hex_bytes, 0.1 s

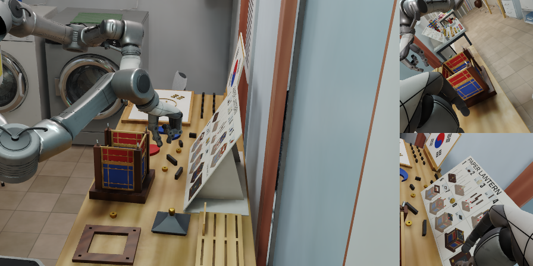R -73 636 1342, 2 100 5, 77 -5 63, 6, tips 16 35 134, 17 67 135, 7 47 78, -11 43 71. L -224 640 1672, 0 100 0, -9 0 100, 17, tips 15 -27 134, 16 -75 136, 7 -46 80, -11 -44 71. Base. Camera 842, 2 41 91, 100 -4 0

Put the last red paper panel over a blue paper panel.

6FC82788081F7EF8F1F25800800800800800800800800800800800800800800800800800800D56800800800800800800800800800800800800800800800
